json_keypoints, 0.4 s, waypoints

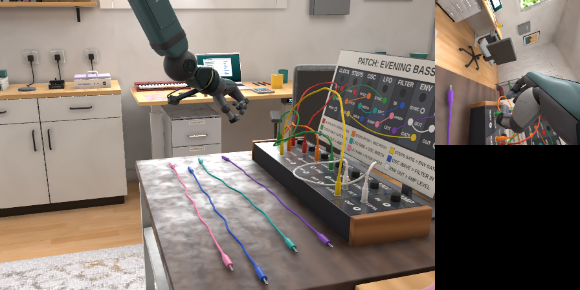R 730 -13 944, 44 -34 -83, 86 43 28, 8, tips 18 30 107, 18 63 108, 7 44 74. Camera -10 -821 1188, 61 75 -28, 77 -63 -1
{"arm": {"points": [677.0, 27.3, 1043.7, 717.5, -19.2, 939.7, 741.6, -7.1, 947.5], "thumb": [17.6, 30.2, 106.8], "index": [17.9, 63.1, 107.8], "middle": [6.6, 43.5, 74.3]}}

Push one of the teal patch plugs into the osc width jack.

{"arm": {"points": [673.9, 9.6, 1040.1, 690.5, -4.6, 921.3, 717.6, -1.3, 928.0], "thumb": [17.7, 30.0, 106.8], "index": [17.9, 63.1, 107.7], "middle": [6.6, 43.6, 74.5]}}
